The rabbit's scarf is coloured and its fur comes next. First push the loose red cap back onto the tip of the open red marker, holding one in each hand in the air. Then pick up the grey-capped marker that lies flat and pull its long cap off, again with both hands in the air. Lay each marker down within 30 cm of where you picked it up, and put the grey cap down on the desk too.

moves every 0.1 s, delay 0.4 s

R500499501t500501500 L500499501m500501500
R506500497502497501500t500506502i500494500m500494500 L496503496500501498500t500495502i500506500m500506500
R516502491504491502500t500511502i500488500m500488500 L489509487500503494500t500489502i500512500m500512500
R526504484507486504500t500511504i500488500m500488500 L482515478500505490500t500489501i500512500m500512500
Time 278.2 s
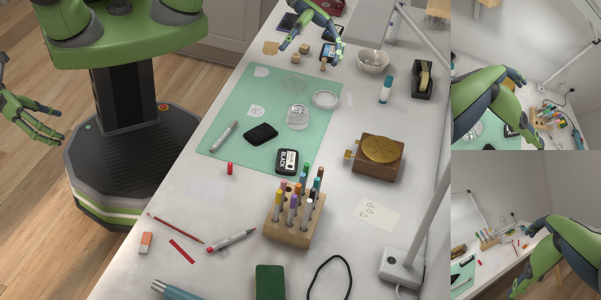C545 R400721494580559507526476407118t515472641i523610644m506610644e342615561 L555694537479550416403484515118t515527641i523390644m506390644e517603657

R532506480509483505500t500512501i500488500m500488500 L478518473500506488500t500492503i500512500m500512500
R535507479510483507500t500509499i500488500m500488500 L477519472500506487500t500489500i500512500m500512500
R537507479510484509500t500505498i500488500m500488500 L476519472499506487500t500486501i500512500m500512500
R539506478509484510500t500505500i500488500m500488500 L476519472499506487500i500512500m500512500
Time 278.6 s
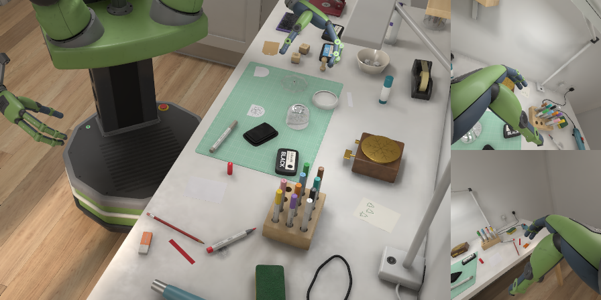C545 R402721493579560512530478407105t515481643i523601644m506601644e342616560 L553695535479551417402487517105t515519643i523399644m506399644e517603656

R541506477509485512500t500506501i500488500m500488500 L476520471499506487500t500496500i500512500m500512500
R543507477508486514500i500488500m500488500 L476519471500506487500i500512500m500512500
R544507477507488515500t500507499i500488500m500488500 L476520472500506487500t500496498i500512500m500512500
R546507477506490517500t500507501i500488500m500488500 L476519472500506487500t500495500i500505500m500506500
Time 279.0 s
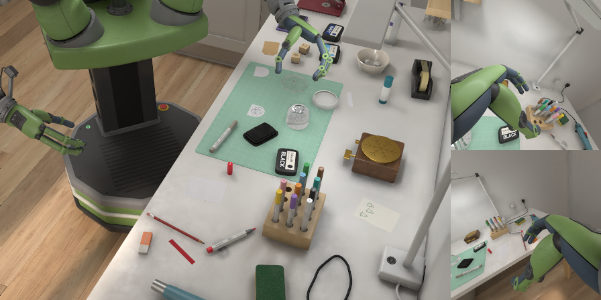C545 R412724488571563532548490413080t515491644i523586644m506586644e349620552 L547701526481554418403500523076t515505645i523414644m506414644e519606645

R547507476504491518500t500510502i500488500m500488500 L476519472500507488500t500490501i500505500m500505500
R549508476503493519500t500512502i500495500m500495500 L476519471500507488500t500488502i500504500m500504500
R551508476501494520500t500511501i500496500m500496500e565522489 L476520472500507487500t500488501m500503500
R552508476499496521500t500511500m500498500 L476520471499506487500t500498501
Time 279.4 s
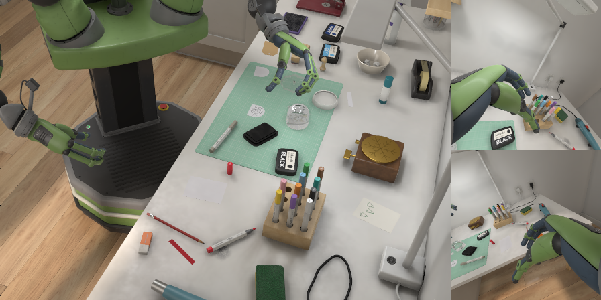C545 R425726482555569547561506421058t515498645i523570644m506570644e361625545 L540708517483557419405513529058t515502645i523430644m506430644e518609633

R553508476497497521500t500511500 L476520472499506487500t500494501i499505499m500503499
R553508476495498521500t500501500i500498499m500498499 L476519472499506487500t500496500i500499500m501500500
R554509476493500520500t500505501i499495498m500497499 L476519472499506487500t500496500i500502499m500501499
R555509476491501519500t499501500i500499500m501500500 L476519472500506487500t500491500i500505498m500502499
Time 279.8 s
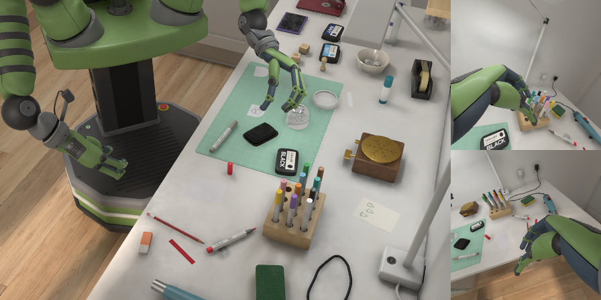C545 R438730475536576553565521427035t515511646i523561644m506562644e378631540 L533714507485559421410525536040t515489646i523434644m506434644e517614621

R556510476489502518500t500508501i500498500m500499500 L476520472500506487500t500499500i501500500m500499500
R556510476487503517500t500513500i499495498m500497499 L476521472500506487500i500496501m500498501
R557510476485503515500t500500499i500502500m500501500 L476522472500507487500
R556512476483503512500t500497499 L477524473499507487500
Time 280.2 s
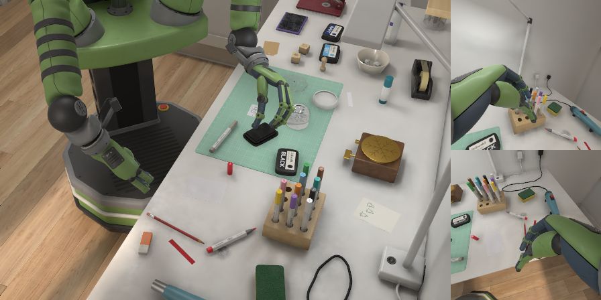C545 R454733468517585550560531426024t515519647i523557643m506559643e398639540 L526721498488561422417537542034t515485647i523436643m506435643e514620609

R555514477482503509500i501505502 L478525475499507487500
R553519478481503507500 L479527476499506487500e481530467
R550524480481502504500 L480529478500506487500e480531468
R546531482481502502500 L481531479500506487500
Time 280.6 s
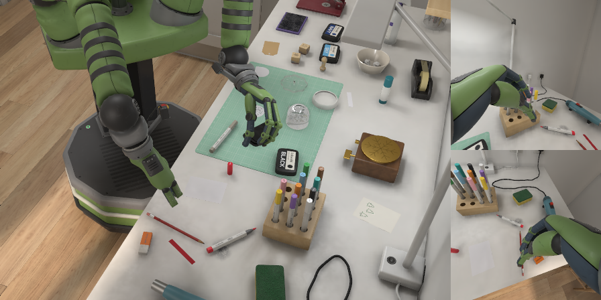C545 R470737459503592538553531421018t515525647i522557642m506558643e415650541 L520727489491563423426548547035t515484647i523434643m506434644e509627599

R541537483480500499500 L482532480500506487500
R537542485480499496500 L482533480500506487500
R534545487481497494500 L483533481500506488500
R526538490484497494500 L486527485499505490500
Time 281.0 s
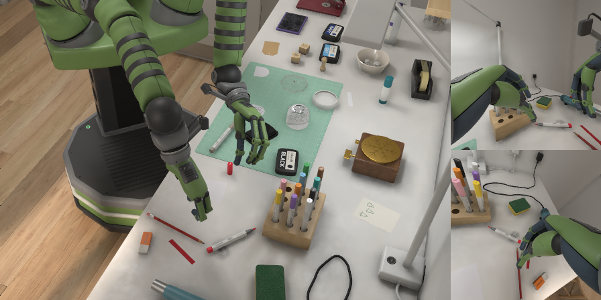C545 R487743452497598519548518414022t515523647i523560644m506560643e428664544 L514736482495564423436557552035t515484647i523434644m506434644e504635589

R516525494 L490517490
L495507496
hold
hold
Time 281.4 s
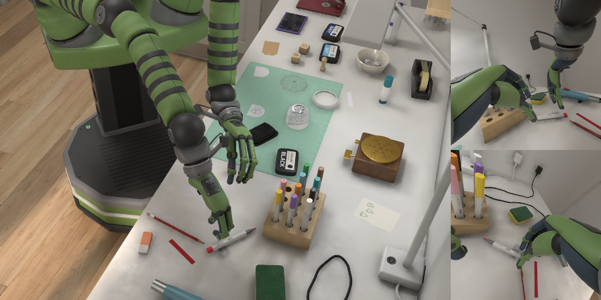C545 R499756446500600500550500413022t515523647i523560644m506560643e434675546 L509746475499565424448565556035t515484647i523434644m506434644e499645581

R499500501500500499500
hold
hold
hold
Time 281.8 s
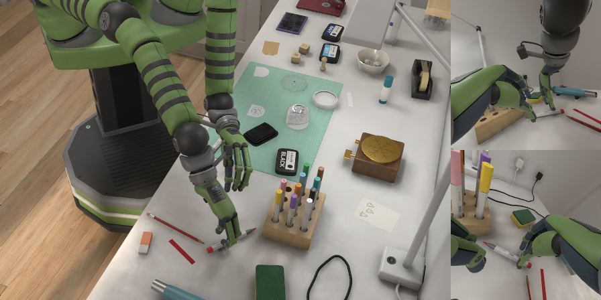C545 R502761444503600493551492414022t515523647i523560644m506560643e436679546 L507750473500564423452567556035t515484647i523434644m506434644e497650578

hold
R499498502
R498498502 L499498501
hold
R498498502
hold
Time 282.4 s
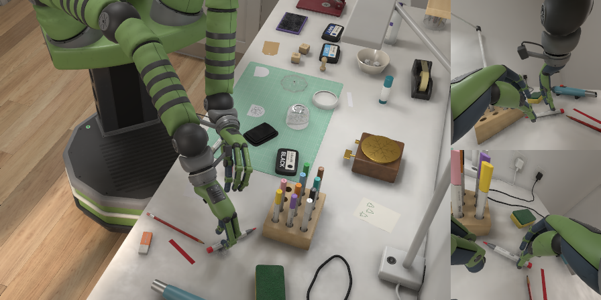C545 R502761444504600493551492414022t515523647i523560644m506560643e436679546 L507750473500564423452567556035t515484647i523434644m506434644e497650578

hold
hold
R500510500
R501521499 L500498501
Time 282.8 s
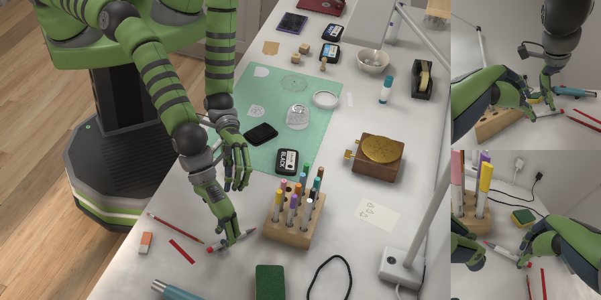C545 R502761445504600493551492414022t515523647i523560644m506560643e436678546 L507749473500564423452567556035t515484647i523434644m506434644e497650578

R500527499
R500524500
R500514501
L499498502
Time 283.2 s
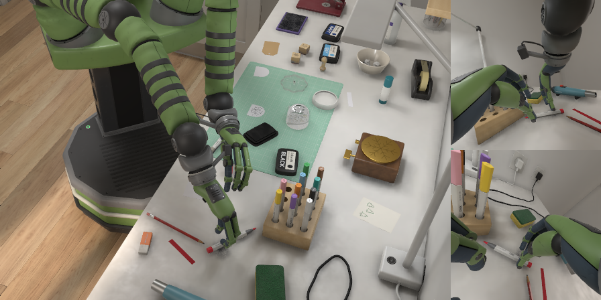C545 R502761445504600493551492414022t515523647i523560644m506560643e436678546 L507749473500564423452567556035t515484647i523434644m506434644e497650578

hold
hold
hold
Rt501503500i500497500m500498501
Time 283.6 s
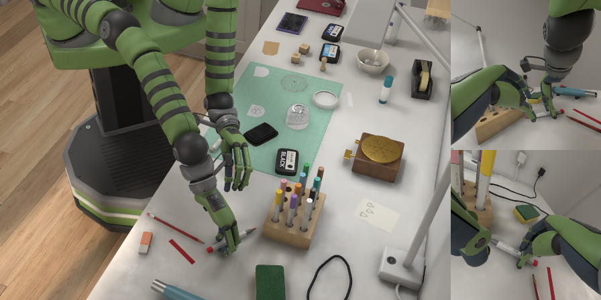C545 R502768444504600493551492414023t515522647i523560644m506560643e435685545 L507749473500564423452567556035t515484647i523434644m506434644e497650578

Rt501505500i500495500m500496501
Ri500495500m500495500 L500499500
Rt500505500i500494500m500494500
Rt500505500i500494500m500494500
Ri500494500m500494500
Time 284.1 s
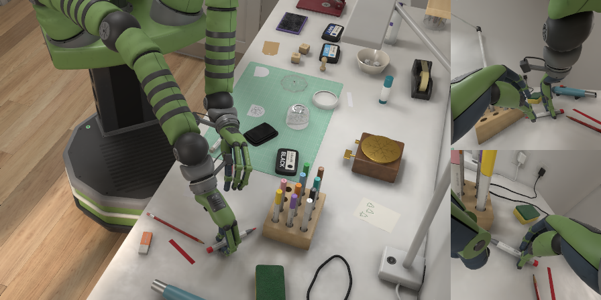C545 R502768444504600493551492414022t514523646i523559644m506560644e435685545 L507749474500564423452567556035t515484647i523434644m506434644e497650578

Rt501500500i500499499m500494499
Rt501505500i499497498m500499498
Rt501508500i499496498m499499498
Ri499497499
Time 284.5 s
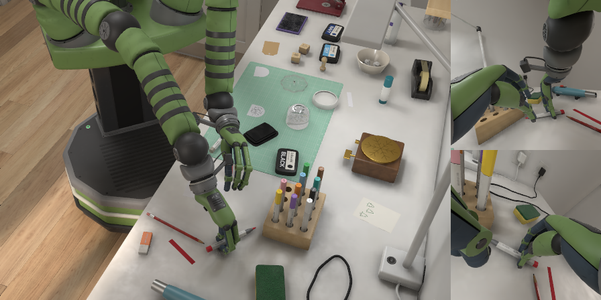C545 R502768444504600494551492414013t514524646i523552644m506552644e435685545 L507749473500564423452567556035t515484647i523434644m506434644e497650578

Rm500499500
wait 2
R497498501499500498500 L500501494
R495493501499501495500 L500503487
R491491501499502488500 L500505480
R487490502498502482500e472457486 L500506478
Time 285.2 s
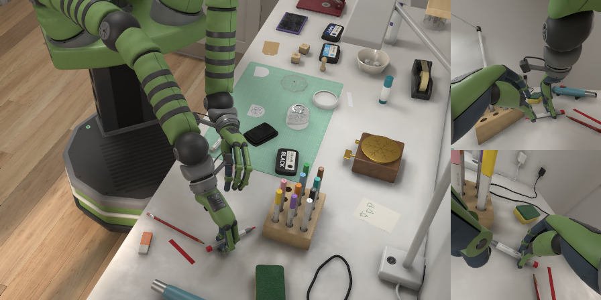C545 R502768444504600493551492414012t514524646i523550644m506551644e435685545 L507749473500564423452567556035t515484647i523434644m506434644e497650578

R486491503498502479500 L500505480
R487493504498502480500 L500504483
R489495504498502482500 L500504485
R491494504498502483500 L500503485
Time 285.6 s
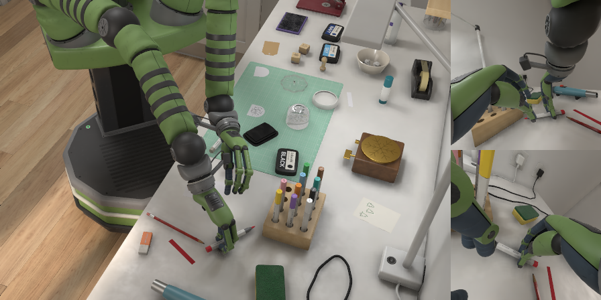C545 R502767444508599493550490414011t514525646i523550644m506551644e435681545 L508750470499564423452567557035t515484647i523434644m506434644e497652577

R491493504498502482500e426510462 L500504485
R492491503498502482500e429519467 L500504485
R494491502498501485500e447519477 L501504483
Re468516486 L501505482
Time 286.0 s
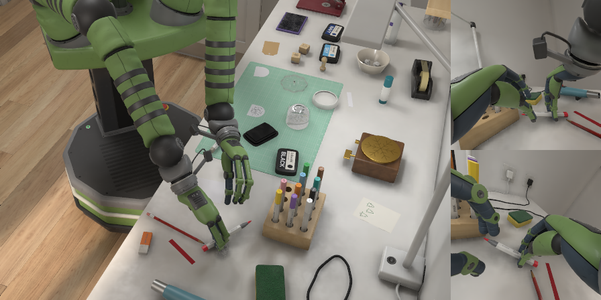C545 R499765444528595491545479413011t514525646i523551644m506551644e420669536 L508752464499564423452567557035t515484647i523434644m506434644e496656575

R500495501 L501505486
L501502491
hold
hold
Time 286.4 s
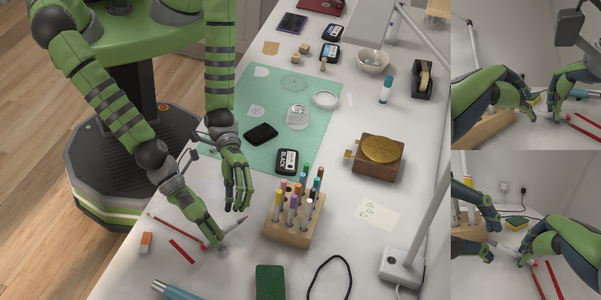C545 R497764445544589489538470413011t514525646i523551644m506552644e399672525 L508753459500564423452567556035t515484647i523434644m506434644e496660573

hold
hold
hold
hold
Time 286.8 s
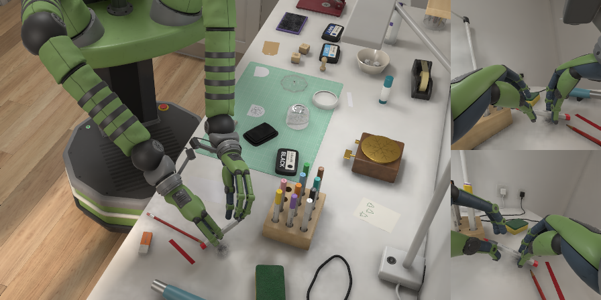C545 R497763445548587488537468413011t514525646i523551644m506552644e395674524 L509755455500564423452567557035t515484647i523434644m506434644e496663572

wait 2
L498508497
R501499501 L496517493499499501500
L494525490499499502500
L493525489
L495518492499499501500
Rt500505500m500497499
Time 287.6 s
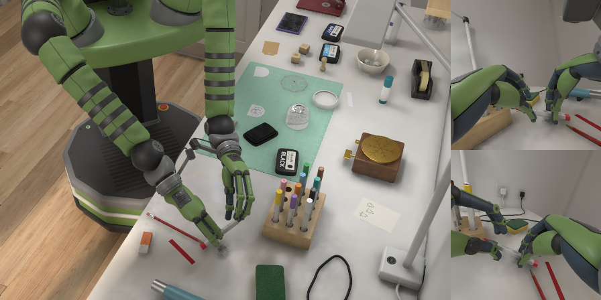C545 R497763445548587488537468413011t514525646i523551644m506552644e395674523 L508756455500564423452567556035t515484647i523434644m506434644e495663572

hold
hold
hold
Lt500496500i500504500m500505500
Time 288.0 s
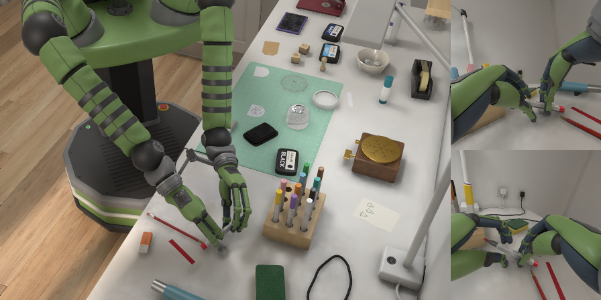C545 R497763445548587488537468413011t514525646i523551644m506552644e395674524 L507763451499564423450567555035t515484647i523434644m506434644e494672569

hold
Lt500496500i500504500m500505500
Lt499496500i500504500m500505500
Lt499496500i500504500m500505500
Lt500496500i500504500m500505500
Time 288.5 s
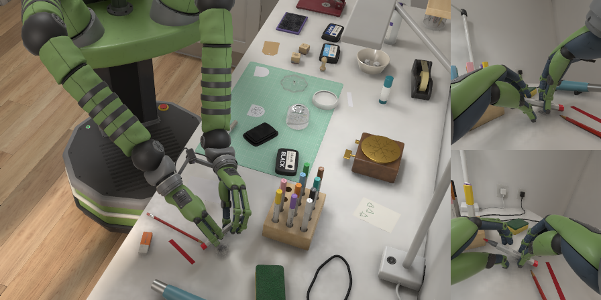C545 R497763445548587488537468413011t514525646i523551644m507551644e395674524 L507764451500563423450567555033t515483647i523435644m506435644e494673569

Lt500496500i500504500m500505500
Lt500496500i500504500m500505500
Lt500496500i500505500m500505500
Lt500496500i500499500m500505500
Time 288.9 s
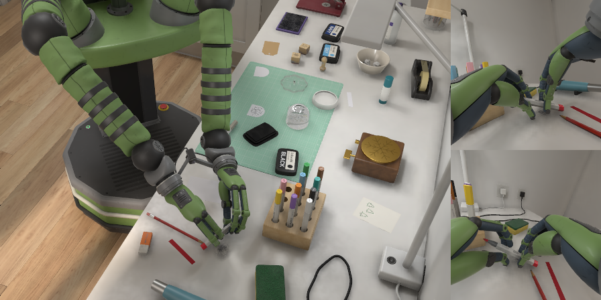C545 R497763445548587488537468413011t514525646i523551644m507551644e395674524 L506764451500563423450567555021t515478647i523441644m506442644e494673569

Lt500502500m500505500
Lt500502500m500505500
Lt500496500i500506499m500500499
Lt501489499i499509497m500501498
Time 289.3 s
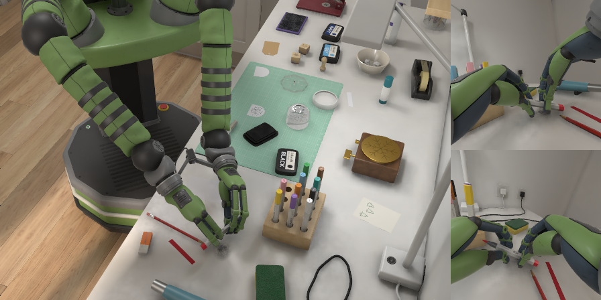C545 R497763445548587488537468413011t513525646i523550644m507551644e395674524 L507763451500563423450567555013t515474647i523444644m506449644e494673569

Lt501484499i498511496m500502497
Rt500507500m499496498
Lt500488500i498513496m500505499
Rt500510500i499495499m499496498 Lt500489499i498514495
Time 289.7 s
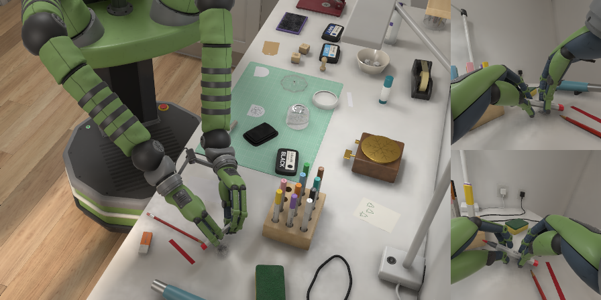C545 R497763445548587488537468413011t514525646i523550644m507552644e395674524 L506764451500563423450567555010t515474647i523444644m506454644e494673569

hold
Rt501512500i499494498m500496498 Lt501488499
Rt501513500i499493497m500495498
Rt501515500
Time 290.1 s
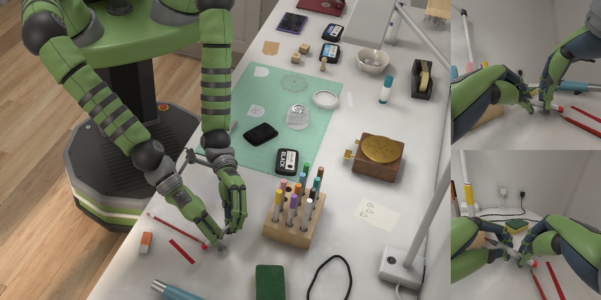C545 R497763445548587489537468413010t514525646i523550644m506551644e395674524 L506764451500563423450567555004t515468647i523444644m506454642e494673569

hold
Rt500508500i499496499m500497499
Rt500499500i499500500m500500499
Ri500501500m500501500
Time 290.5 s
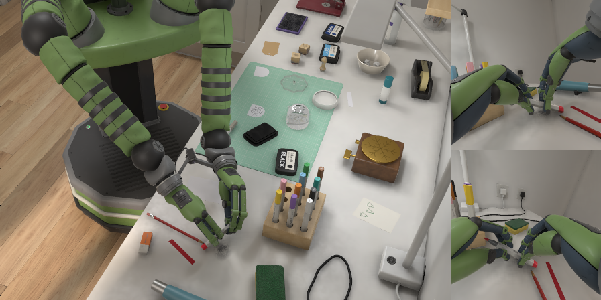C545 R497763445548587489537468413009t513526646i523550644m506550644e395674524 L507764451500563423450567555004t515469647i523445644m506455643e494673569

Rt500498500i500502500m500502500
Rt500498500i500502500m500503500
Rt500497500i500503500m500503500
Rt501492500i500512500m500511500
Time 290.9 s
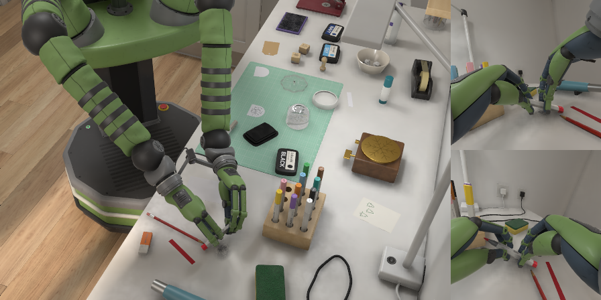C545 R497763445548587489537468413010t513525646i523550645m506550644e395674524 L507764451500563423450567555004t515469647i523445644m506455643e494673569

Rt501491500
Rt501495500
Rt501501500i500502499
Rt500504500
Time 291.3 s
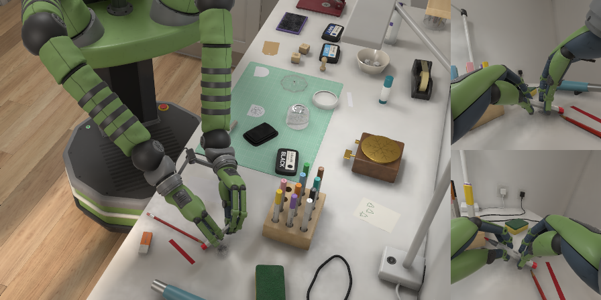C545 R497763445548587488537468413016t513522646i523552644m506553644e395674524 L506764451500563423450567555003t515469647i523445644m506455643e494673569

Rt500504500
hold
hold
hold
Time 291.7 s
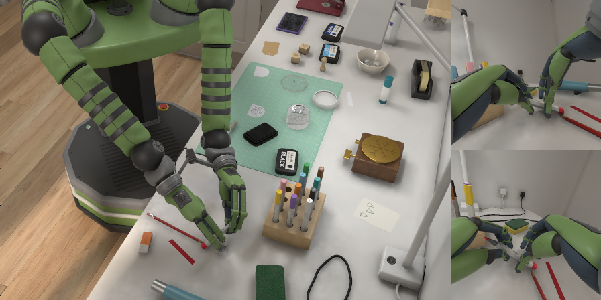C545 R497763445548587488537468413033t515516647i523563644m506563644e395674524 L506764451500563423450567555003t515469647i523445644m506455643e494673569

R500505503507498502500t500505500i500496500m500495500
R501511503513496504500
R502510502519494505500t500505500i500496500m500495500
R503505500519493505500t500505500i500496501m500495500
R502498500514495504500t500505500i500496501m500495500
R501497501508497503500t500499500i500495500m500494500
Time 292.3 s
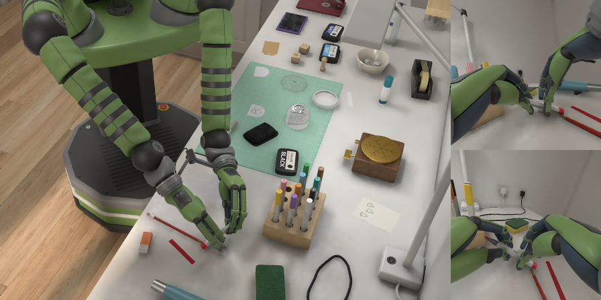C545 R497764445547588491538471412025t515521647i523561643m506560644e395674524 L506764451500563423450567555003t515468647i523445644m506455643e494673569

Ri500494499m500499499
Ri500494499m500500499
Rt501505500i500498499m500498499 Lt501490499i498511495m499502498
Rt501515500i499494497m500494498 Lt501493500i498510496m499501499
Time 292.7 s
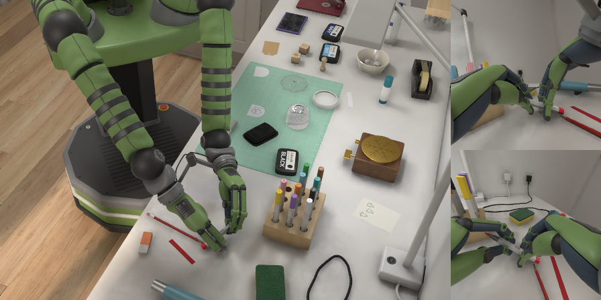C545 R497766446542590510545489411015t514526647i523556644m506555644e406675527 L507764451500563423450567555003t515468647i523445644m506455643e494673569

Rt501523499i498490495m500492497
Rt501523498i497488494m500492496
Rt502522498i497487494m500491496
Rm499490496
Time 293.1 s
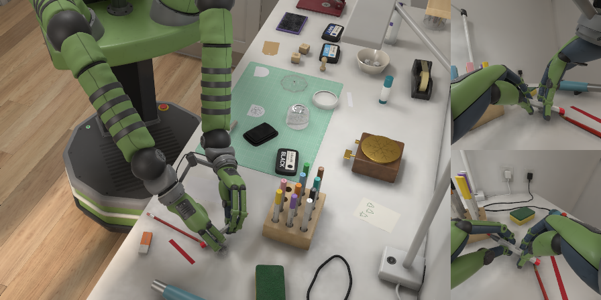C545 R497766446541590512545491411014t515524646i523553644m506553644e408675528 L506763451500563423450567555004t514469646i523446644m506455643e494673569

Ri498486494
Lt501491499
Li499511495
R499498500
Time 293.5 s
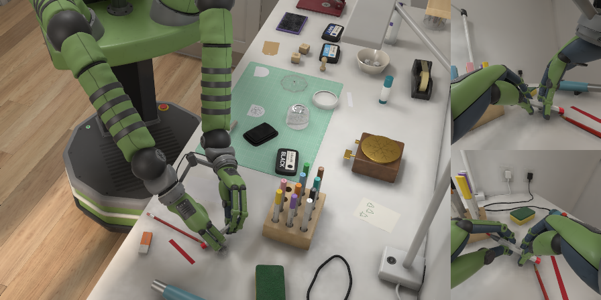C545 R497766446541590512545491411010t514528646i523553644m506553644e408675528 L506763451500563423450567555004t515469647i523445644m506455643e494673569

Lt501490499m500502499
Li497512495
R499498501 Lt501488500i497513495
Lm500503499
Lt501488499i497514494
hold
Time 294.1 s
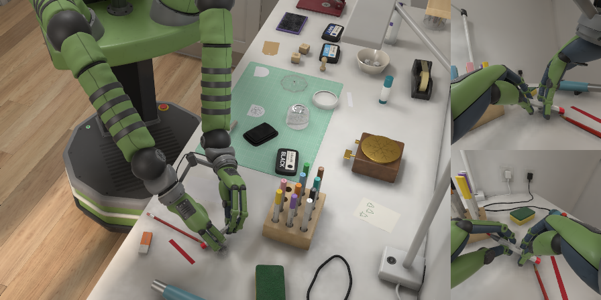C545 R497766446541590512545491411010t514528646i523553644m506553644e408675528 L507763451500563423450567555004t515469646i524445644m506455643e494673569

Lt500494499i499507497m500501499
Lt500500501i501500500m500499500
Lt500500501i500499500
Lt500501501i500499500m500498500
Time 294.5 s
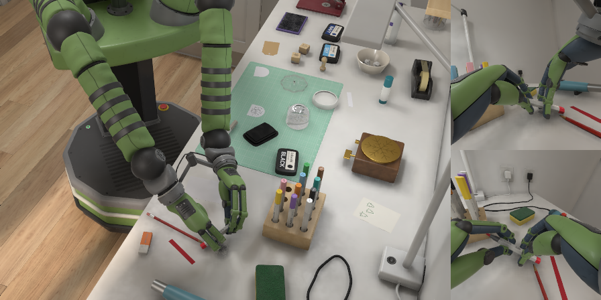C545 R497766446541590512545491411010t514528646i523553644m506553644e408675528 L506763451500563423450567555003t515468647i523445645m506455643e494673569

Lt500502500i500498500m500498500
Rt503520499m500489494 Lt500503500i500498500m500497500
Lt500510500i499493499m500487500
Lt500511500i499492499m500485501
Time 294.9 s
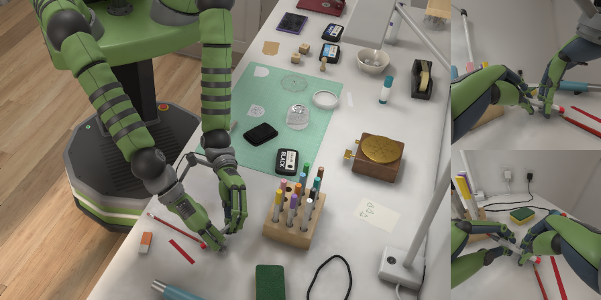C545 R497766446541590512545491411010t514529646i523553644m506553645e408675528 L506764451500563423450567555006t515469647i524443645m506454643e494673569

Li500495499m500488500
Lt500504499i500500499
L501493504i500502500
L503485509
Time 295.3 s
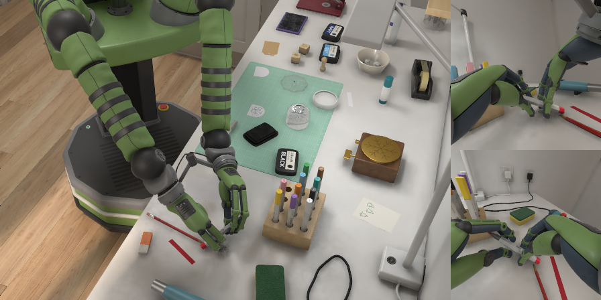C545 R497766446541590512545491411009t515529647i523553644m506553644e408675528 L507764451500563423450567555020t515476647i523438644m506445643e494673569

L505476514
L507470517
L511470518499498503500
L518473519498493508500
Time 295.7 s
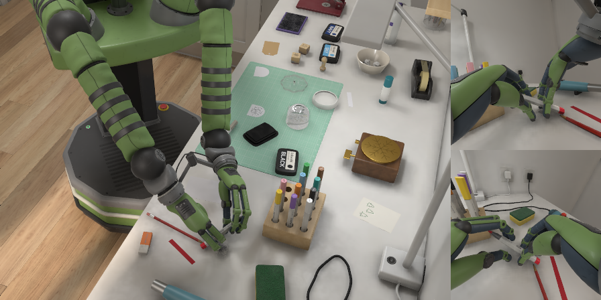C545 R497766446541590512545491411009t515530647i523553644m506553644e408675528 L507763451500563423450567555031t515482647i523436644m506436643e494673569

R494494499 L521479526497489513500e512476511
R484484496499501499500 L518485537497487516500e511475512
R476476500497502498500 L511490546497487516500e510475512
R473473513494504496500 L503493549497488514500
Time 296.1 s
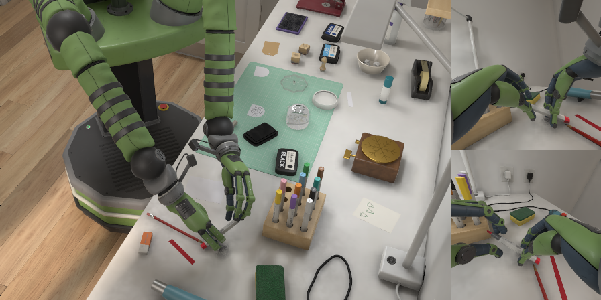C545 R497766446541590512545491411009t514529647i523553644m506553645e408675528 L509755456500563422449567554030t515481647i523436644m506436643e496664572

R475474527491506494500 L498496549497489512500
R477476540488508493500 L495498550498489512500
R476475548485509491500 L494498555497489513500
R473475553483510490500 L494498560497488514500
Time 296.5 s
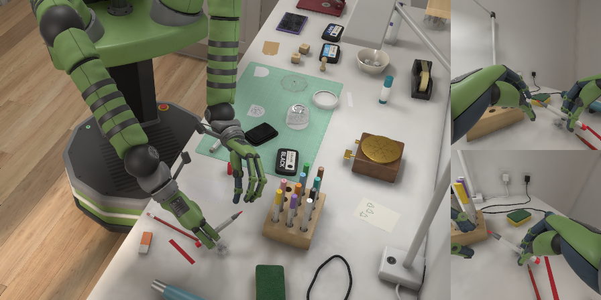C545 R493762445542590510544489411009t514529647i523553644m506553645e405672528 L514750467500560420433559544030t515481647i523436644m506436643e499656576

R468478556481511489500e422509493 L493497565497488515500
R464483557480511488500 L493498567497487515500
R461490557480512487500 L492501567497486516500
R463494550482510488500 L493510559497486516500
